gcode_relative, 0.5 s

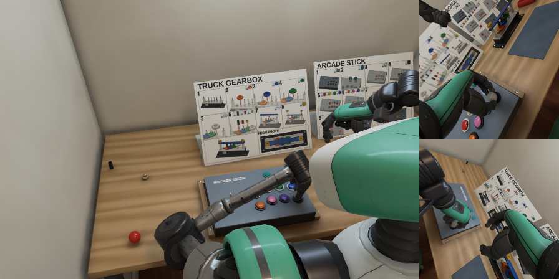R 420 -147 245, 0 0 -100, 80 61 0, 45, tips 15 17 124, 24 76 126, 6 77 125, -10 40 66, -21 39 60. L 401 -50 81, 0 0 -100, -86 51 0, 17, tips 15 -30 124, 24 -61 125, 6 -62 125, -10 -42 56, -22 -42 51. Base. Camera -159 308 789, 77 -13 -63, -18 -98 -2

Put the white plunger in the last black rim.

T1 G91 G1 X0.0 Y0.0 Z0.0 A0.0 B0.0 C0.0 S45.1
T2 G91 G1 X1.0 Y-2.4 Z-8.5 A0.0 B0.0 C0.0 S2.1
